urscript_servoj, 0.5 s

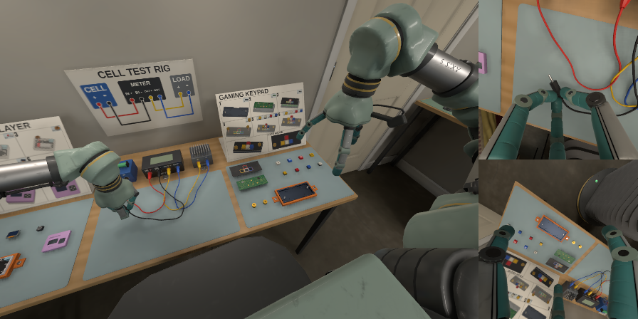R joints 109 76 -81 124 -125 142 86, 335 -381 284, 0 0 -100, 0 100 0, 142, tips 0 -82 147, 71 41 147, -71 41 147. L joints 96 35 -113 106 -126 92 -6, 502 206 70, 10 16 -98, 64 -77 -6, 4, tips 0 12 146, 5 -8 144, -6 -7 144. Torso joints 333. Base. Camera 101 -31 588, 65 -26 -71, -37 -93 0
servoj([1.9098, 1.3304, -1.4185, 2.1587, -2.1864, 2.4743, 1.5020]) # right
rq_move(0) # right
set_thumb([0.000, -0.082, 0.147]) # right
set_index([0.071, 0.041, 0.147]) # right
set_middle([-0.071, 0.041, 0.147]) # right
servoj([1.6772, 0.6148, -1.9650, 1.8422, -2.2067, 1.5981, -0.0995]) # left
rq_move(247) # left
set_thumb([0.000, 0.012, 0.146]) # left
set_index([0.005, -0.008, 0.144]) # left
set_middle([-0.006, -0.007, 0.144]) # left
set_torso([0.333])
set_base([0.000, 0.000, 0.0000])

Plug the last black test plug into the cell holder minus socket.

servoj([1.7153, 0.5841, -2.0872, 1.6795, -2.1695, 1.4532, -0.7566]) # left
rq_move(235) # left
set_thumb([0.000, -0.009, 0.134]) # left
set_index([-0.014, 0.008, 0.128]) # left
set_middle([0.014, 0.008, 0.128]) # left
set_base([0.000, 0.000, 0.0001])
